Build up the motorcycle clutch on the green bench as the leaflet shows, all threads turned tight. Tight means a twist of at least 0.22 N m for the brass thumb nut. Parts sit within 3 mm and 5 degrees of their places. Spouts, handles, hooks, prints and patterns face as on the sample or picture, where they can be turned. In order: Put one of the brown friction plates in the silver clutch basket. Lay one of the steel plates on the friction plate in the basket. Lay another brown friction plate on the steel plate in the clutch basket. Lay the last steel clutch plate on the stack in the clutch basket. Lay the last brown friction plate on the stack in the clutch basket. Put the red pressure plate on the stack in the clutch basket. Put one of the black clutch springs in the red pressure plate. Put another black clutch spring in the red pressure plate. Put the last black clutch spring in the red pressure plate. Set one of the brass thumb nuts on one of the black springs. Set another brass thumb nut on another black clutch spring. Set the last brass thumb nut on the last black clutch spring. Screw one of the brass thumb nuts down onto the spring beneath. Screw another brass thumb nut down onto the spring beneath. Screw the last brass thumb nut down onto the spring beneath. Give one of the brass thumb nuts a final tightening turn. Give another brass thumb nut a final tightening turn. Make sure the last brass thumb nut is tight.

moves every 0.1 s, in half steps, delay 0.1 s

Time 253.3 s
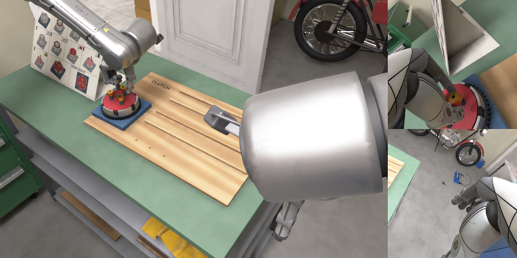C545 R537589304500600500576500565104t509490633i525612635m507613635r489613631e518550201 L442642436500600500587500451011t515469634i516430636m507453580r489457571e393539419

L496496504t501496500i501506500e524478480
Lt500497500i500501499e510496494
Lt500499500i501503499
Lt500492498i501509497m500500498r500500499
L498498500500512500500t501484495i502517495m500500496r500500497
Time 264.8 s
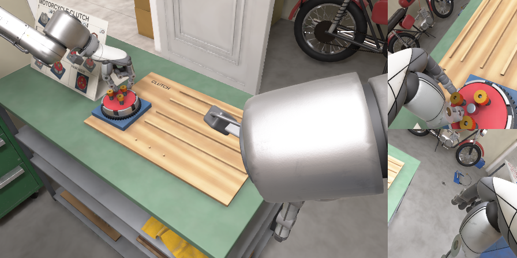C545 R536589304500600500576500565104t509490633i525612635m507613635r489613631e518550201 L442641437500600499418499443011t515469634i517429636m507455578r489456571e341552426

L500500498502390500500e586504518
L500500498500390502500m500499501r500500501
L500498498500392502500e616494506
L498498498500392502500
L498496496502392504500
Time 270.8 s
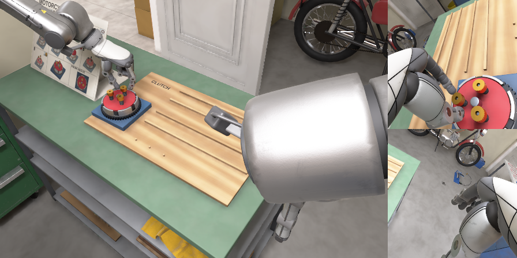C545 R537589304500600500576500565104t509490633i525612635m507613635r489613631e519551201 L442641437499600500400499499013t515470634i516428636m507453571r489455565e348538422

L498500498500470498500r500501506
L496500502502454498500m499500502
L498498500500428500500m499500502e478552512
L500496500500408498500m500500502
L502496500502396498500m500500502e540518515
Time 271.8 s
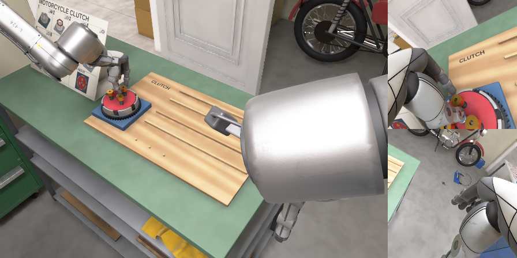C545 R537589304500600500576500565104t509490633i525612635m507613635r489613631e519551201 L442641437502600499492499400013t515470634i516428636m507453580r489456571e362553429

L498500496500392504500
L498498496500404504500
L498498496500434504500
L498498496500460504500
L498498496498472502500
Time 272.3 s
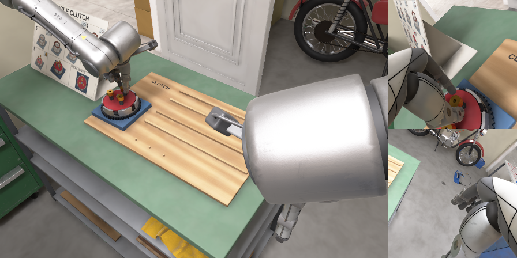C545 R537589304500600500576500565104t509490633i525612635m507613635r489613631e518550201 L442641437501600501567500425013t515470634i516428636m507453580r489456571e379554427

L500498498500474500500e526498494
L500498500500474500500
L500498500500474500500
L500504494498476502500e546464479
L498502496498476502500t500498500i500504500e575408449
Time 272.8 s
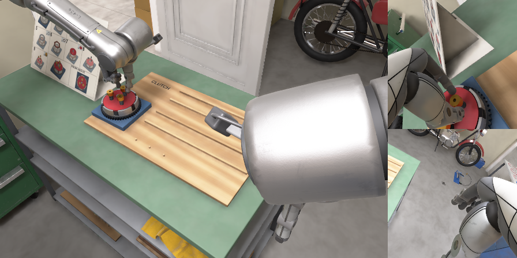C545 R537589304500600500576500565104t509490633i525612635m507613635r489613631e518550201 L442642437500600500583500444013t515470634i516428636m507453580r489456571e386550425

L498492500500482500500t501496500i501507500e571406443
L498488504502488498500t501496500e547442459
Lt501496500i501507499e524478480
L496498502t501496500i500502499
Lt500496499i500508498
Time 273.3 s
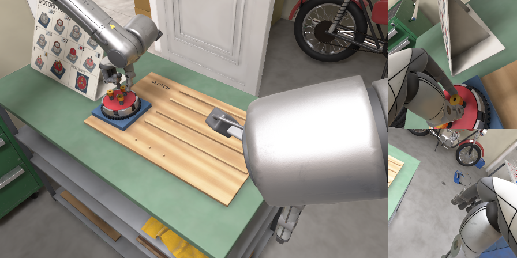C545 R537589304500600500576500565104t509490633i525612635m507613635r489613631e518551201 L442641437501600500589500454007t516466634i517433636m507453580r489456571e396536416

Lt501488496i502514495m500500497r500500497
L498498500500514502500t502481493i504521492
L498500500500554500500t502480493i504521492m500500496r500500497e472502511
L498500500500590500500t501481494m500500497r500500497e425526537
L496498500500604500500t501481494m500500497r500500497e393552552
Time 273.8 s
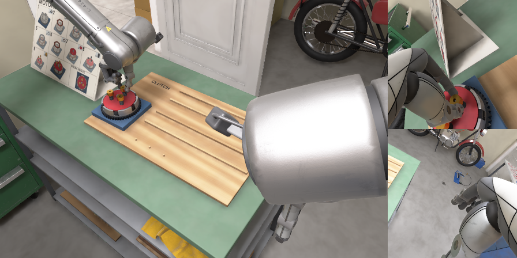C545 R537589304500600500576500566104t509490633i525612635m507613635r489613631e518551201 L442641437500600500574500432004t516465634i518435636m507453577r489456568e388538420

L496498502500608498500t501481494m500500497r500500497
L498500500500608498500t502481494m500500497r500499497e385538530
L498498500500608498500t502480493m500500497r500499497
L498498500498608498500t502480493i502519493m500500497r500499497
L498500500498608498500t502481493m500500497r500499497
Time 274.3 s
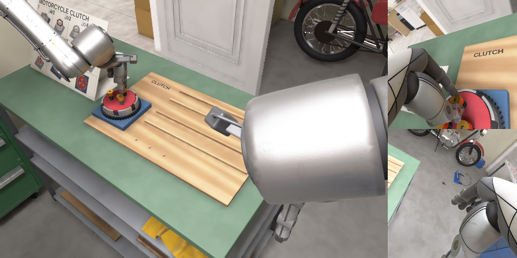C545 R537589304500600500576500565104t509490633i525612635m507613635r489613631e518550201 L442641437499600500482500402005t516465634i518436635m507453572r489455563e358547427

L498500500498608498500t502480493m500500497
L496500500498606498500t502481493m500499497r500499499
L496500500498602498500t502481493r500499499e444506491
L496500500498596498500t502482494m500499499
L498498500498568496500t502482494i503521492
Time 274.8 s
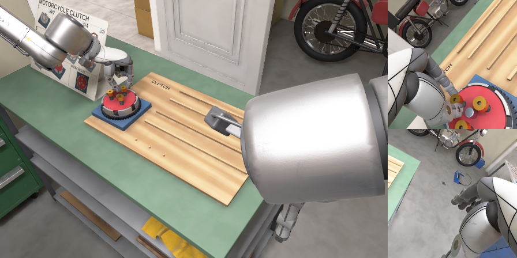C545 R537589304500600500576500565104t509490633i525612635m507613635r489613631e518550201 L442642437498600501409499460005t516464633i517435636m507452568r489454560e341548425

L498498500498538496500t502483494
L498500500498524500500t502482494
L498500500498522500500t502482494
L498500500498524502500t502482494e552450489
L498498502500524502500t502482494
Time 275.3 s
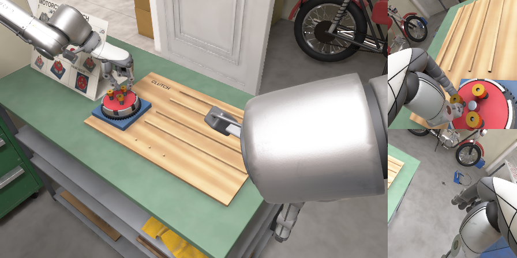C545 R537589304500600500576500565104t509490633i525612635m507613635r489613631e518550201 L442642437500600500400500494005t516464634i517435636m507452568r489454560e348538422

L500500502502522500500t502482494e526488498
L498500500502522500500t502482494e482542516
L496498500500524502500t502481494
L496500502500538502500t502481493
L496500500500558502500t502481493
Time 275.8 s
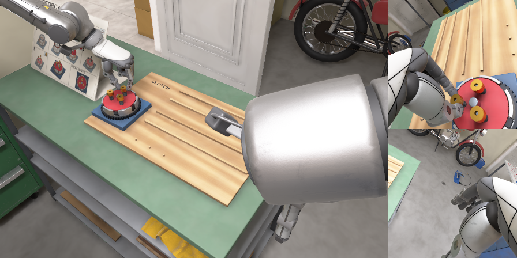C545 R536589304500600500576500565104t509490633i525612635m507613635r489613631e518550201 L442642437500600500401500517005t516465634i517435636m507452568r489454560e347544425

L496498498500572500500t502481493
L496498498498586500500t502482494e542554521
L496498500498596500500t501484495i503518494
L498498498498576500500t500494499i501508498
L496498498498540502500t500501500i500501500
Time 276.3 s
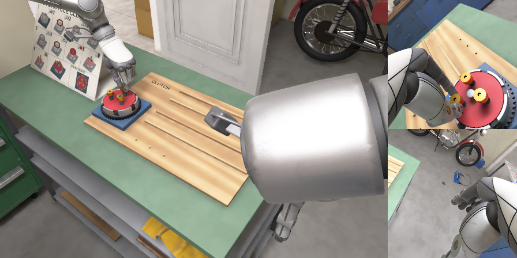C545 R537589304500600500576500565104t509490633i525612635m507613635r489613631e518550201 L442642437501600500438501578005t516465634i517435636m507452568r489454560e355558429

L496498500500482502500i500499500e496492498
L496500502502428502500
L494498502502408502500t500500499i500499500e446456483
L496498502500410500500t500502500i500499499
L498500502500420498500t499504500i499497499
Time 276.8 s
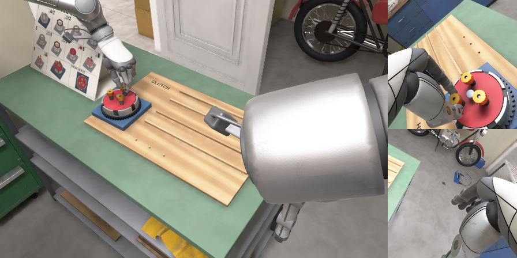C545 R536589304500600500576500565104t509490633i525612635m507613635r489613631e518550201 L442641437499600500412499548008t516466633i517431636m507452568r489454560e347550426

L500500500502438498500t499502500e498446482
L500496500502456498500
L500496498502466498500i500499500m500500502r500501502
L498498496500468498500t500501501r500501506
L498498492498468498500m500501507r500501507
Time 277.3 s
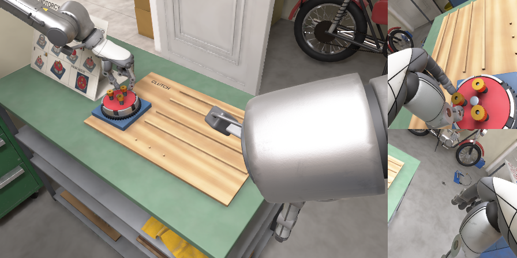C545 R537589304500600500576500565104t509490633i525612635m507613635r489613631e518550201 L442642438499600500400499502012t516468633i516429635m507452569r489454561e348539423

L496500496500466498500m500501505r500501506
L496500502502450498500m500503506r500501505
L498498500500428498500i500501500m500502504r500501504
L500496500500412498500m500501504r500501503
L500496500502402498500
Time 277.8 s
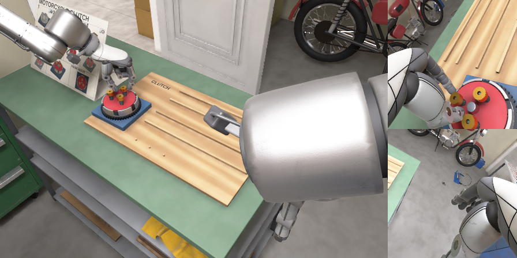C545 R536589304500600500576500565104t509490633i525612635m507613635r489613631e518550201 L442642437499600499411499454012t515470634i516428636m507455577r489456570e339553426

L500498498502394498500
L500498498500390500500m500499501e594504516
L500498498500390502500m500499501
L500498496502392502500
L500498496502392502500m499499501e614500502
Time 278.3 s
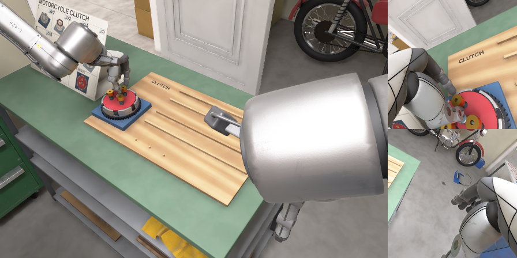C545 R537589304500600500576500565104t509490633i525612635m507613635r489613631e519551201 L442641437501600499490499400012t515469634i516429636m507454579r489457571e360555429

L500498496500390504500m499499501e612492494
L500498496500400504500e600488488
L500498496500434504500
L498498496500462502500
L498498498498474502500
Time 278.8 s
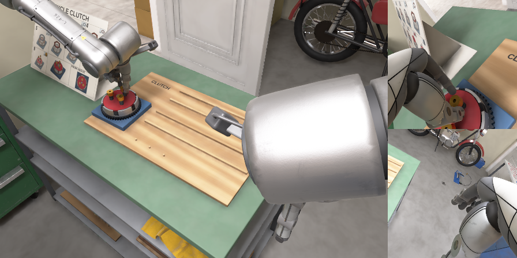C545 R537589304500600500576500565104t509490633i525612635m507613635r489613631e518551201 L442642437501600501565500424013t515470634i516429636m506453580r489457571e379554427

L498498498498476502500
L500498498500476500500
L498498500500476500500
L498500498500478500500e522496494
L502506492498480502500e553448473
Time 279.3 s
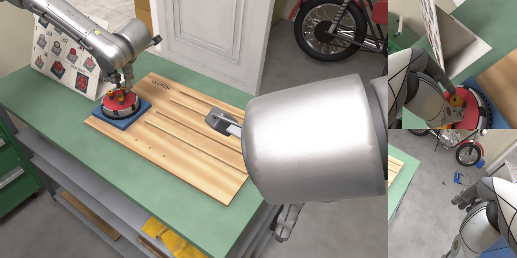C545 R537589304500600500576500565104t509490633i525612635m507613635r489613631e518551201 L442641437500600500581500441013t515470634i516429636m506453580r489457571e383554427

L500500496498478502500t500497500i500503500e579398446
L498490504502482500500t501495500i500506500e569408445
L496488504502488498500t501495500e543448463
Lt501495500i501506500e522482482
Lt500499499i500503499
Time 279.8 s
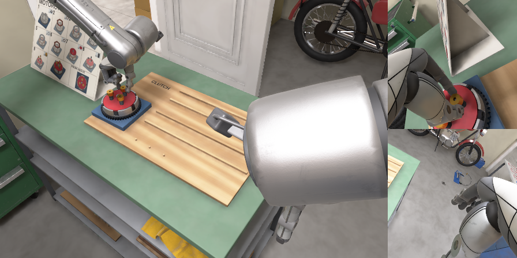C545 R537589304500600500576500565104t509490633i525612635m507613635r489613631e518550201 L442641437500600500589500454007t516466635i516433636m506453580r489457571e396536416

Lt501491497i502509497m500500499r500500499
Lt502483494i503516494m500500497r500500497
L498498500500512500500t502479493i503519493
L498498502500554500500t502481494i502518494m500500497r500500497e472502511
L496500502500592500500t502482494i502517494m500500497r500500497e425528537
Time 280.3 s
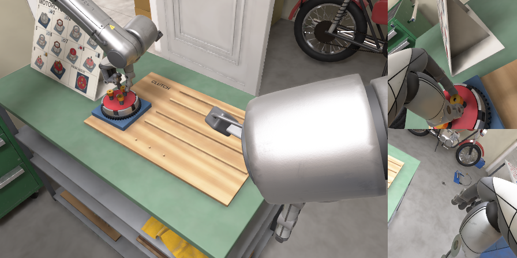C545 R537589304500600500576500565104t509490633i525612635m507613635r489613631e518551201 L442642437500600500585500447005t516465634i517435635m506453577r489457568e393536417

L496500500500606500500t502483494m500500497r500500497e391550552
L496498502500606498500t502483494m500500497r500499497
L498500502500608498500t502483495i503516494m500500497r500499497e387534528
L498500500500608498500t502482495m500500497r500499497
L498498500500608498500t502482495m500500497r500499497
